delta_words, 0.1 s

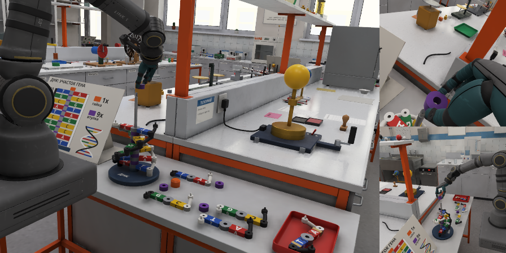R -147 166 1048, -39 91 15, 35 -1 94, 12, tips 13 23 104, 12 57 105, 5 38 53. Base. Camera 487, 2 27 96, 100 -7 0

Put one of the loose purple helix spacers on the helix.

R left 11 down 11 near 2 tipaway 0 close 12t501515495i503485496m500500500 B500500500
